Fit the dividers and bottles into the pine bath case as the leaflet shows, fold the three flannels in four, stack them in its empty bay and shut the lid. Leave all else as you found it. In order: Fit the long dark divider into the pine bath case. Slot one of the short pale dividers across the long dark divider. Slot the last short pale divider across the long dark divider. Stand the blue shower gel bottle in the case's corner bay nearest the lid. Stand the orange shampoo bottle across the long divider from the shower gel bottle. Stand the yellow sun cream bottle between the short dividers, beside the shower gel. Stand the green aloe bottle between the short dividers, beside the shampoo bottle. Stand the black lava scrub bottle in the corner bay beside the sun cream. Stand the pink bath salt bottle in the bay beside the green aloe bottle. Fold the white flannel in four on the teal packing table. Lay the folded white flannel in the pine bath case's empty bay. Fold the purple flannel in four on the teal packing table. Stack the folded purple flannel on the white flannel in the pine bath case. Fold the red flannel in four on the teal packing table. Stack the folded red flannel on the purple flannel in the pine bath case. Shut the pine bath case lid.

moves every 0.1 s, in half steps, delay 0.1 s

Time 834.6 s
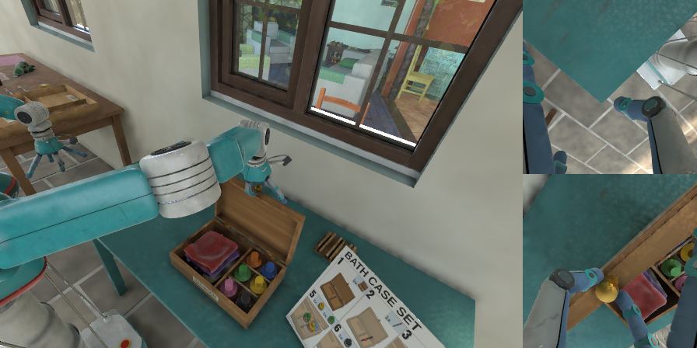C537 R506629395514597518442523422023t500482623i596500609m500518623r403500608e474560319 L321662444511599492580486441084t500515623i594500611m500417618r404500608e244592442

R473498463502500498500
R473498463502500498500
R473500463505500497500t500501500
R473502463505500495500
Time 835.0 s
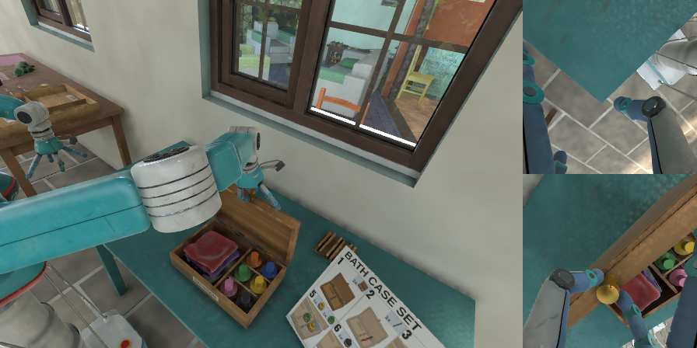C537 R501629388515597520442525422022t500482623i596500609m500518623r403500608e475556310 L321662444511599492580486441084t500515623i594500611m500417618r404500608e244592442

R473504463507500495500
R473506463510500494500t500499500
R473508463510500492500
R473508463510500492500
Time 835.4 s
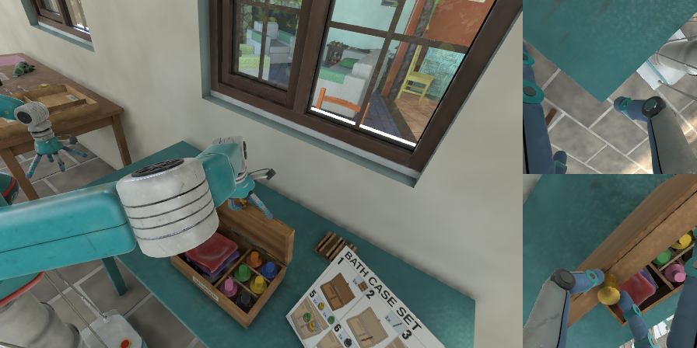C537 R496631381519595525444532424022t500483623i596500609m500518623r403500608e475554300 L321662444511599492580486441084t500515623i594500611m500417618r404500608e244592442

R473510463510500494500
R475514464510500494500e496498460
R475516466510500492500
R474516468510500492500
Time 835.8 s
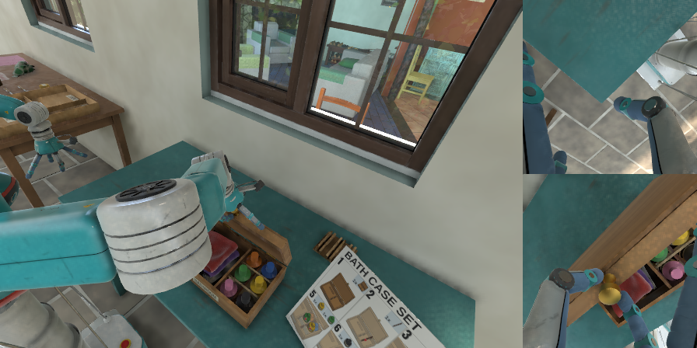C537 R490634373524592532446540426023t500482623i596500609m500518623r404500608e475554290 L321662444511599492580486441084t500515623i594500611m500417618r404500608e244592442

R477518466510500492500
R477518466510500492500
R476520468510500494500
R478522471510500494500
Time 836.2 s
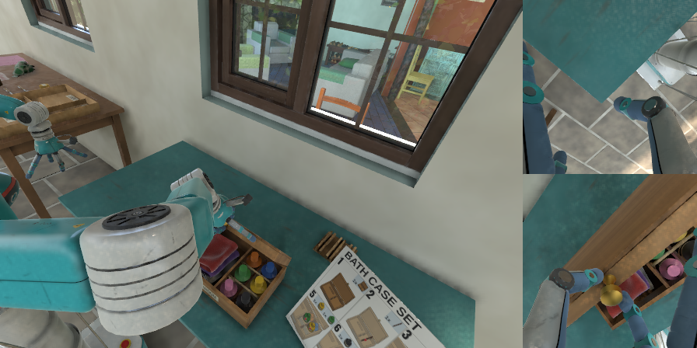C537 R485638366529587539448549430023t500482623i596500609m500518623r404500608e475556282 L321662444511599492580486441084t500515623i594500611m500417618r404500608e244592442

R481520473510500494500
R486516479508500493500
R491510486
R493506492502500498500
